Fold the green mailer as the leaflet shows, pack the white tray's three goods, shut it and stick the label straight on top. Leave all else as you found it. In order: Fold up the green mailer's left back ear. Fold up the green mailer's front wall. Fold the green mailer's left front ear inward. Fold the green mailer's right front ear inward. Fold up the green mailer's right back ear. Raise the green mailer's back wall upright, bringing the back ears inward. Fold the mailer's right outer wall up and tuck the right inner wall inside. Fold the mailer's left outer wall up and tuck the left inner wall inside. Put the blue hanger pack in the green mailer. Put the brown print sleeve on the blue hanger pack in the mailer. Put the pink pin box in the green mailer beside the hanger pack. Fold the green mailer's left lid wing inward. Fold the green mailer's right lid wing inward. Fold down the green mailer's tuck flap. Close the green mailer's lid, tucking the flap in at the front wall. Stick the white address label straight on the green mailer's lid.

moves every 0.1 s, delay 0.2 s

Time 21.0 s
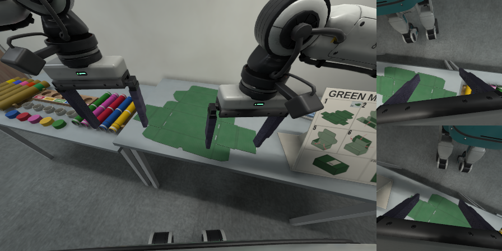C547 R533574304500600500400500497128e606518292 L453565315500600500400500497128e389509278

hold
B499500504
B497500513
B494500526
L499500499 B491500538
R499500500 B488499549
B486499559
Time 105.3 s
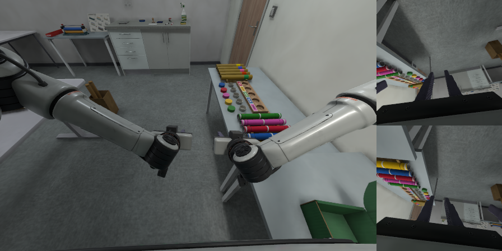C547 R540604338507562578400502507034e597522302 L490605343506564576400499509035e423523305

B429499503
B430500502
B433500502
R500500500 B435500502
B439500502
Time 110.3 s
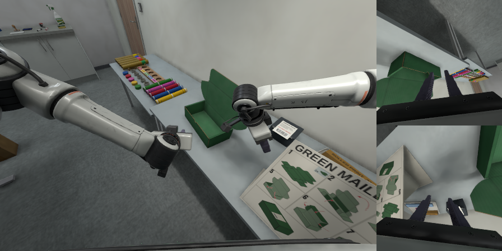C547 R579604326555584499503500600054e604523295 L491605343506564576400499509035e423523302

R533493501505537507500
R533493502504537507500
R532495501504537507500
R531498499505537506500
R528501497506537502500
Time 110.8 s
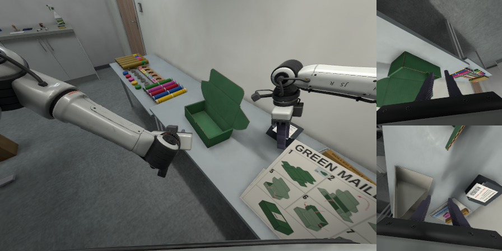C547 R597601325530591473568499573054e617525284 L491605343506564576400499509035e423523302

R525503495507537499500e515502481
R522505494508537496500e515500478
R521507493508536493500
R521509491508536492500
R521511490508537493500
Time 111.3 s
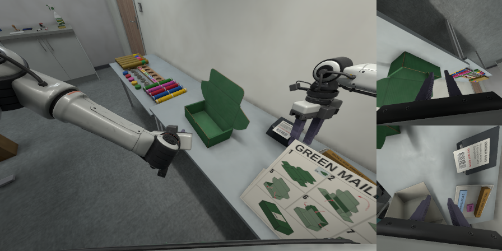C547 R611602323509595472599494510054e627527272 L491605343506564576400499509035e423523302

R520511489508537493500
R520511489507537493500
R521511489507537493500
R522512489508537493500
R521512489508537493500
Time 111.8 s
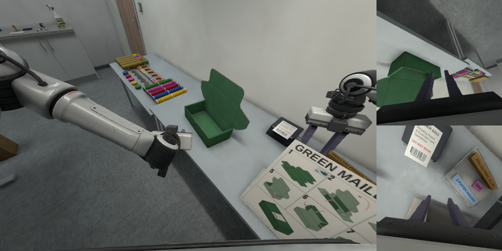C547 R623608317505598481580484442054e634530259 L491605343506564576400499509035e423523302

R521511489508538493500
R522511489507538493500
R522511489507537493500
R522511489508537493500
R522511488507537493500
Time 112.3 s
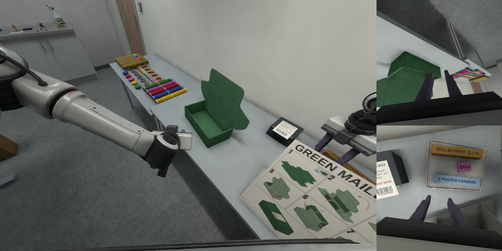C547 R634615311508599491521489403054e638534245 L491605343506564576400499509035e423523302

R522511487504537493500
R521511486501537493500
R521510485497538493500
R520510484494538494500
R519510484494538494500
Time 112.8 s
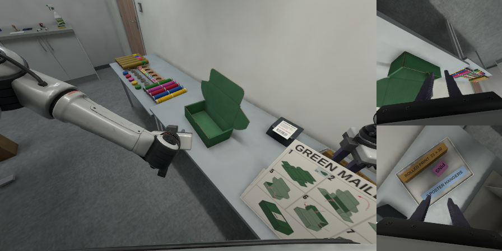C547 R646621304516598490452499413054e639536237 L491605343506564576400499509035e423523302

R518510484494536494500
R514508487495530495500
R510506491496522496500e499498512
R506503495498513497500e499498508
R502501498499506499500e500499503
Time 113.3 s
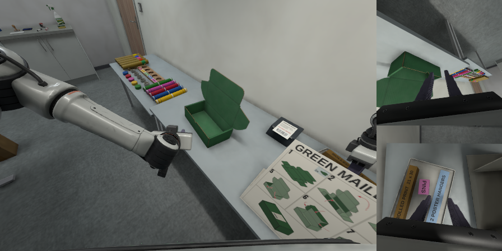C547 R656626296512595470409499459054e638536245 L491605343506564576400499509035e423523302

hold
hold
hold
R501500500
hold
R500502500500500500496
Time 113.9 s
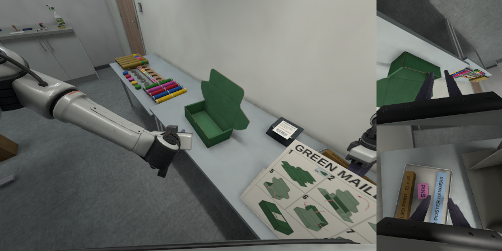C547 R657626295511594467405500468054e638536248 L491605343506564576400499509035e423523302

R500509500
R500518500
R501522500
R501522499
R500518500501499499500
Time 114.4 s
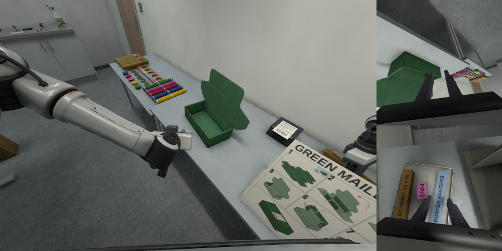C547 R657632295511594467405500468050e637537249 L491605343506564576400499509035e423523302

R500513500501500499496
R500507500
R500502500500500500496
hold
R500499500500500500496
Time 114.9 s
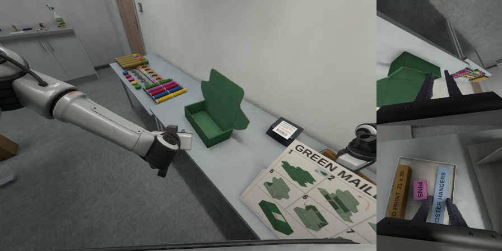C547 R657639295512594468405501468042e636538252 L490605343506564576400499509035e423523302

R500500500
R500500500500500500496
hold
R500497500
R500484501
R497470502500498500500
R487462507500492500500
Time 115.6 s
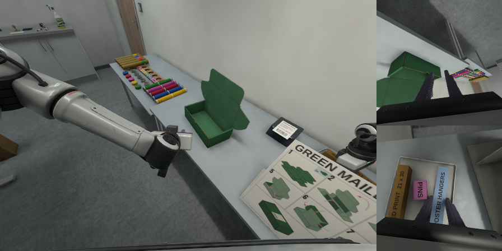C547 R657638295512594468406501467039e636538252 L490605343506564576400499509035e423523302

R476460514500484500500
R469462519499479500500
R465465521499477501500
R463467522499476501500e497491511
R463468522500475500500e496489514 Le501499500
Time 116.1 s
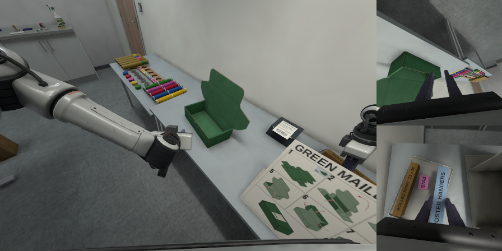C547 R648619300519594472415501448039e638535247 L491605343506564576400499509035e423523302

R463468522500476500500
R463468522499476500500
R463468523499476501500
R463468523500476501500
R463468522500476500500
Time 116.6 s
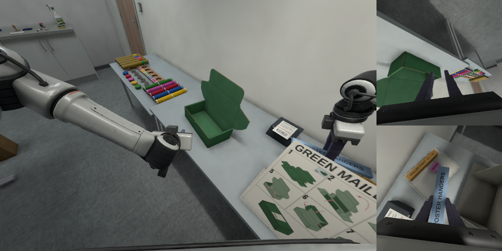C547 R630603311529594481443501418039e636530255 L491605343506564576400499509035e423523302

R462467523500476500500
R462467523500476501500e486481522
R462468523500476501500
R462468523500476500500
R461468523500476500500
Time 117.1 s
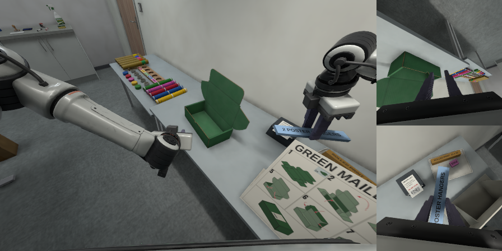C547 R609585324534594496486500401039e629523267 L490605343506564576400499509035e423523302

R461467523500476500500
R461467523500476500500
R461468523500476500500e478477515
R461468523501476501500e477473511
R461467523501476501500e476477511
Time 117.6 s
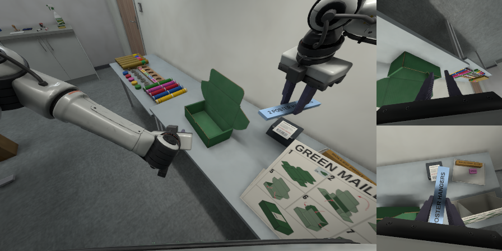C547 R586565338532594512536500407039e619513279 L491605343506564576400499509035e423522302

R461467523501476500500
R460467523500475500500
R460467522500475500500
R460468522501476500500
R460468522501476500500
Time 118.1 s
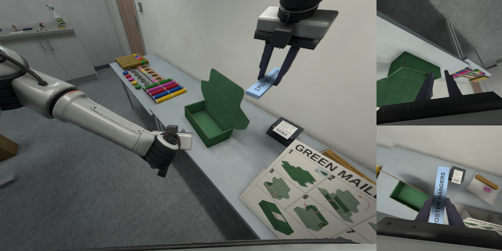C547 R564547350523594525574500433039e604501286 L490605343506564576400499509035e423522302

R459467522501475501500
R460469521501475501500
R463478520501475500500
R466492519501475500500
R473517518501480500500
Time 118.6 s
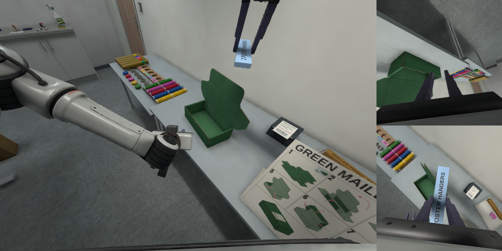C547 R542529362508594532596501474039e587495293 L491605343506564576400499509035e423522302

R482539515500486500500
R490550511500490500500
R495553508500491500500
R496554507500492500500
R496554507500492501500
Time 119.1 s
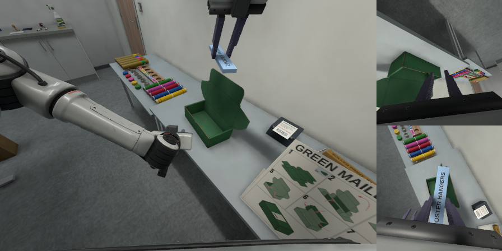C547 R529541371498594534600500507039e581502298 L491605343506565576400499509035e423522302

R496554507500492501500
R497550507500493500500
R497530504
R499509501501499500500
hold
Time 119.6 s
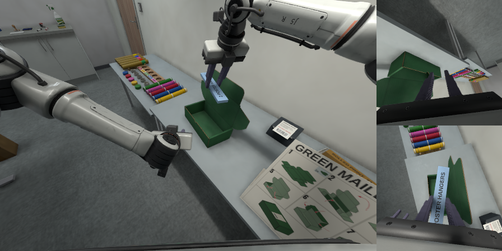C547 R527568374493594533598501521039e587516302 L490605343506564576400499509035e423522302

hold
R498522503500496500500
R496546506500493500500
R496556508500492500500
R496554508500492500500
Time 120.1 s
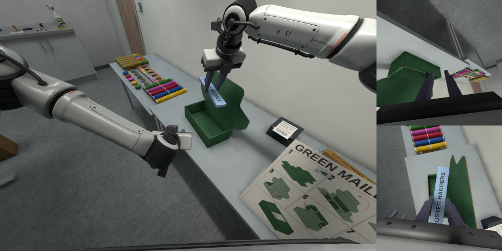C547 R526573375492594534597500524039e587519303 L490605343506564576400499509035e423522302

R496553507500492500500
R496551506500492500500
R496543505500494500500
R497531504501495500500
R499517503
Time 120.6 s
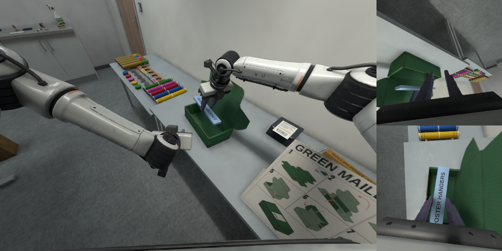C547 R524606379487594531592500540039e585535305 L491605343506564576400499509035e423522302

R500508501500499501500
hold
R500500500500500500500
hold
hold
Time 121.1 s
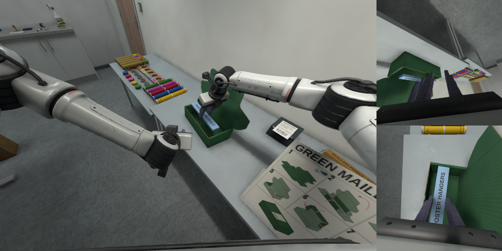C547 R523615381484594530590501544039e584540305 L491605343506564576400499509035e423522302

R500512500
R499526500
R499537501
R499541501
R500537500
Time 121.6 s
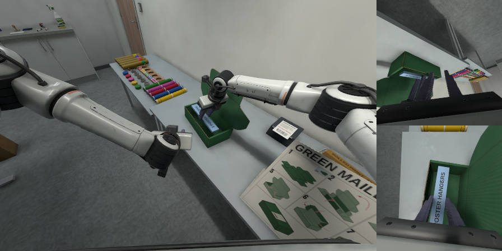C547 R523619381485594530590500544039e583543305 L491605343506564576400499509035e423522302

R499529500
R500518500
R500509500500500500510
R500503500500500500508
hold
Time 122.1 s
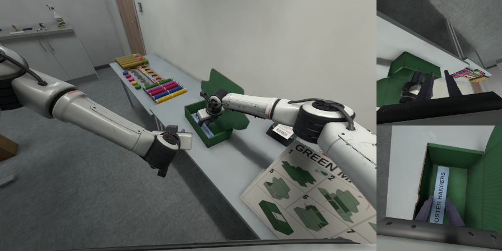C547 R523638381485594530590500544039e578552305 L491605343506564576400499509035e423522302

hold
R501497500
R501483500
R500468500500500500496
R500455498
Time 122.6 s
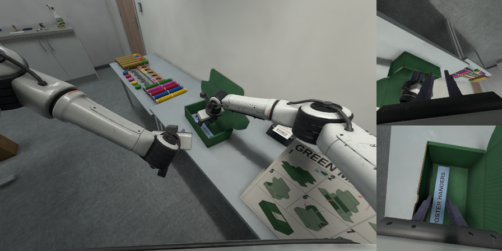C547 R523639381485594530590500544047e578552305 L491605343506564576400499509035e423522302

R502450494e516470499
R507453481499500500500
R513461467498501499500
R515465460498501499500
R516467458498501499500
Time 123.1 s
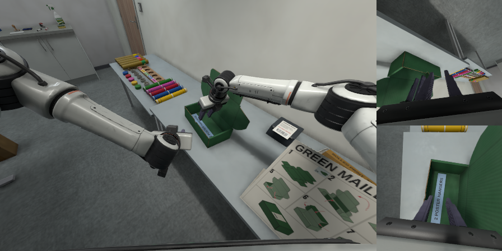C547 R524618379485594531590500544043e587539304 L491605343506564576400499509035e423522302

R516468458497502499500
R516467458
R516467458497501499500
R518469458497501499500
R525473462497502499500e528487475
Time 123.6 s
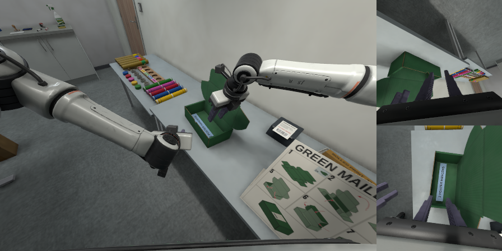C547 R532599357487595529591500542043e605528295 L491605343506564576400499509035e423522302

R534479466e530490470
R544489476497501499500
R551499486
R554506494
R555509496
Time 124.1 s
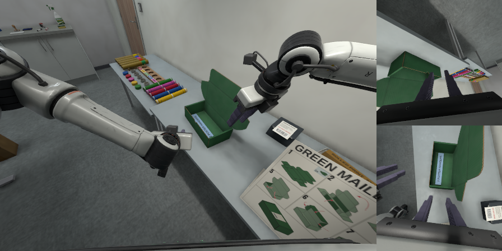C547 R549584336489596526592500539043e621524280 L491605343506564576400499509035e423523302

R555510497499501500500
R555510498
R555509498499501499500
R555509498
R555509498
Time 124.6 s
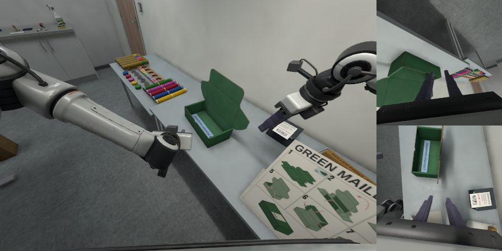C547 R579589334489596525592501539043e634530259 L491605343506564576400499509035e423523302

R555509498
R554509498499500499500
R554509498499501499500
R554509498
R555509498
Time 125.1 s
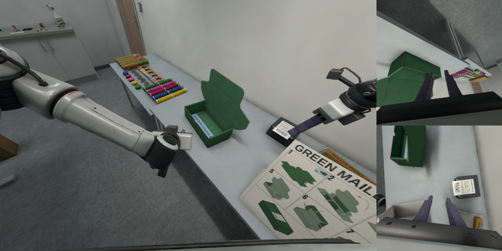C547 R609593332489597524592501538043e638534245 L490605343506564576400499509035e423523302

R555510497
R554510497499500499500
R553511496499501499500
R553512494
R551517489
